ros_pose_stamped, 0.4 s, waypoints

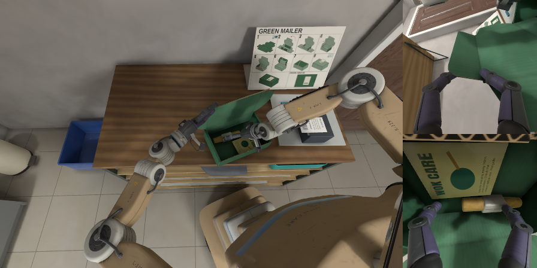R 457 -72 35, 42 12 -90, 2 99 15, 119, tips 0 -65 146, 0 71 144. L 503 55 262, 34 -94 8, 22 0 -98, 40, tips 0 28 146, 0 -29 147. Base. Camera 193 235 810, 39 -17 -91, -39 -92 0
right_pose: {position: {x: 0.4568, y: -0.0720, z: 0.0349}, orientation: {x: 0.026, y: 0.974, z: 0.070, w: 0.214}}
right_gripper: {position: 0.1189}
right_thumb: {thumb_x: 0.0000, thumb_y: -0.0646, thumb_z: 0.1464}
right_index: {index_x: 0.0000, index_y: 0.0709, index_z: 0.1443}
left_pose: {position: {x: 0.5032, y: 0.0553, z: 0.2616}, orientation: {x: -0.049, y: 0.678, z: -0.705, w: 0.202}}
left_gripper: {position: 0.0399}
left_thumb: {thumb_x: 0.0000, thumb_y: 0.0278, thumb_z: 0.1459}
left_index: {index_x: 0.0000, index_y: -0.0287, index_z: 0.1471}
base: {forward: 0.0000, left: 0.0000, turn_left: 0.000}

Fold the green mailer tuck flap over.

right_pose: {position: {x: 0.4555, y: -0.0747, z: 0.0290}, orientation: {x: 0.020, y: 0.976, z: 0.051, w: 0.210}}
right_gripper: {position: 0.1023}
right_thumb: {thumb_x: 0.0000, thumb_y: -0.0642, thumb_z: 0.1464}
right_index: {index_x: 0.0000, index_y: 0.0471, index_z: 0.1497}
left_pose: {position: {x: 0.4922, y: 0.0562, z: 0.2472}, orientation: {x: 0.174, y: 0.635, z: -0.689, w: 0.303}}
left_gripper: {position: 0.0392}
left_thumb: {thumb_x: 0.0000, thumb_y: 0.0297, thumb_z: 0.1459}
left_index: {index_x: 0.0000, index_y: -0.0280, index_z: 0.1460}
base: {forward: 0.0000, left: -0.0001, turn_left: 0.000}
